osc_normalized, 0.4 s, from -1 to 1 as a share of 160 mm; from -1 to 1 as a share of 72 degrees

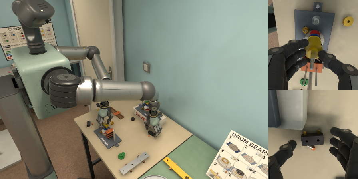R 597 -200 33, 0 0 -100, 16 -99 0, 69, tips 0 -44 145, 23 42 147, 0 42 147, -23 42 146. L 337 8 104, -5 1 -100, 100 2 -5, 23, tips 0 19 144, 23 -18 146, 0 -22 147, -23 -19 145. Base. Camera -56 -811 939, 53 66 -53, 78 -62 0

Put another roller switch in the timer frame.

[0.003, 0.006, -0.072, 0.000, 0.000, 0.000, 0.24, 0.000, 0.029, -0.006, 0.000, -0.025, 0.000, 0.000, -0.028, -0.006, 0.000, -0.025, 0.000, 0.001, 0.001, 0.048, 0.000, 0.000, 0.000, 0.49, 0.000, 0.033, 0.006, 0.000, -0.021, 0.006, 0.000, -0.024, 0.005, 0.000, -0.013, 0.006, 0.000, 0.000, 0.000]
